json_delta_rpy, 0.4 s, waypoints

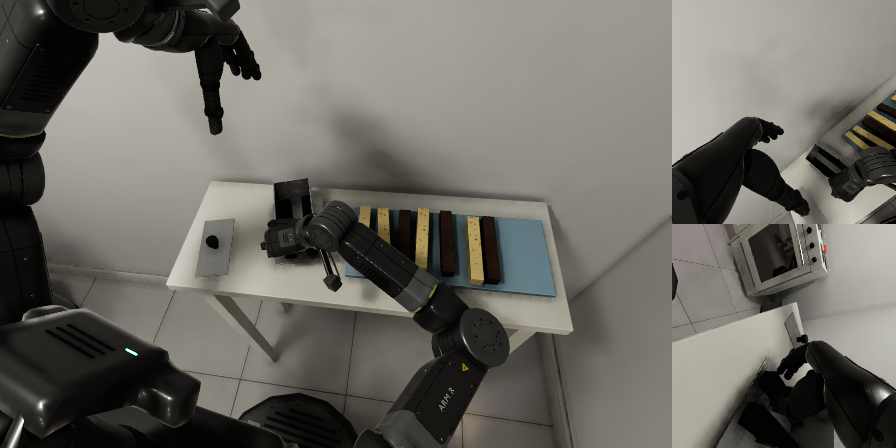R 474 39 38, 46 23 -86, -44 90 0, 31, tips 15 23 124, 23 70 125, 6 70 125, -10 41 64, -21 39 57. L 474 36 441, 0 0 -100, -100 0 0, 96, tips 15 12 123, 21 -106 124, 4 -106 125, -13 -107 122, -28 -104 102. Base. Camera 115 -240 742, 52 22 -83, 28 -96 -8

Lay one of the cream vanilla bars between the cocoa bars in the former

{"right": {"position": {"x": -5.6, "y": -59.5, "z": 38.7}, "rotation": {"roll": 0.0, "pitch": 0.0, "yaw": -4.5}, "grip": 0.32, "thumb": {"thumb_x": 0.0, "thumb_y": 1.0, "thumb_z": 0.0}, "index": {"index_x": 0.0, "index_y": -1.0, "index_z": 0.0}, "middle": {"middle_x": 0.0, "middle_y": 0.4, "middle_z": 0.0}, "ring": {"ring_x": 0.0, "ring_y": 0.0, "ring_z": 2.0}, "little": {"little_x": 0.0, "little_y": -1.0, "little_z": 2.0}}, "left": {"position": {"x": -0.4, "y": 0.4, "z": 0.2}, "rotation": {"roll": 0.1, "pitch": 0.0, "yaw": 0.0}}, "base": {"forward": 0.1, "left": -0.2, "turn_left": 0.0}}
